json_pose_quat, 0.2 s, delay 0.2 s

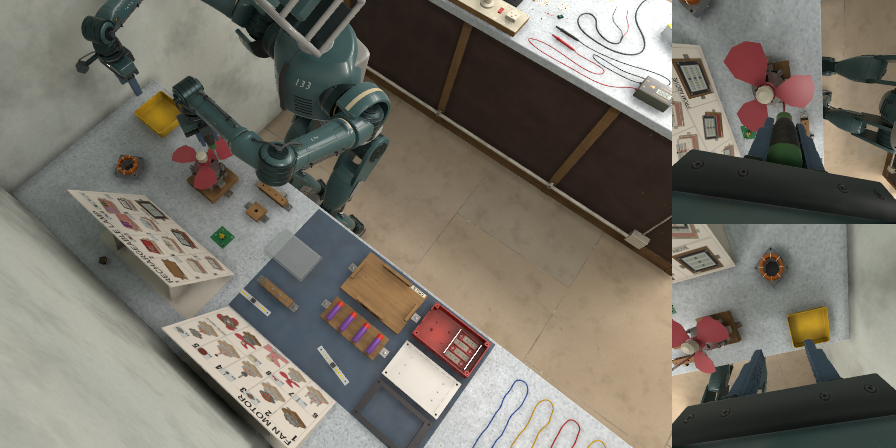R 471 -323 295, 1 0 -100, 18 -98 0, 56. L 388 -53 250, 0 0 -100, -98 19 0, 29. Base. Camera 599 780 1422, -25 -31 -92, -77 64 0
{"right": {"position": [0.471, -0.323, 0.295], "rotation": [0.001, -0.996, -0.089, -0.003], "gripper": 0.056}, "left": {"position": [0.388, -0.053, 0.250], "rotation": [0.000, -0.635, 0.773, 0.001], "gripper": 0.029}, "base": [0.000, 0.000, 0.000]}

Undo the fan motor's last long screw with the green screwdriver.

{"right": {"position": [0.472, -0.323, 0.295]}, "left": {"position": [0.389, -0.052, 0.248], "rotation": [0.000, -0.923, 0.386, 0.001], "gripper": 0.001}}
